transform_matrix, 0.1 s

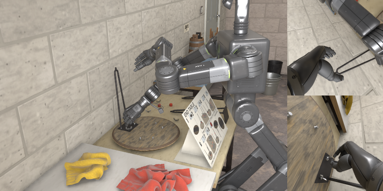R 552 -104 65, 44 -34 -83, 61 79 0, 7, tips 15 31 124, 15 63 125, 7 43 74, -10 40 66, -21 39 60. L 492 -156 373, 82 1 -57, 10 98 16, 81, tips 15 2 124, 21 -95 125, 4 -94 125, -12 -95 122, -28 -96 107. Base. Camera 381 1360 818, 5 -93 -37, -100 -4 -4
right matrix: -0.660 0.607 0.443 0.552 0.501 0.795 -0.342 -0.104 -0.560 -0.004 -0.829 0.065; gripper: 0.007; thumb: 0.015 0.031 0.124; index: 0.015 0.063 0.125; middle: 0.007 0.043 0.074; ring: -0.010 0.040 0.066; little: -0.021 0.039 0.060
left matrix: -0.565 0.100 0.819 0.492 0.186 0.982 0.008 -0.156 -0.804 0.157 -0.574 0.373; gripper: 0.081; thumb: 0.015 0.002 0.124; index: 0.021 -0.095 0.125; middle: 0.004 -0.094 0.125; ring: -0.012 -0.095 0.122; little: -0.028 -0.096 0.107
base: 0.000 0.000 0.000

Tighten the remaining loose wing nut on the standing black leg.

right matrix: -0.660 0.603 0.448 0.552 0.497 0.798 -0.341 -0.105 -0.563 -0.002 -0.826 0.064; index: 0.015 0.062 0.125; middle: 0.007 0.043 0.075; little: -0.022 0.040 0.059
left ring: -0.013 -0.096 0.122
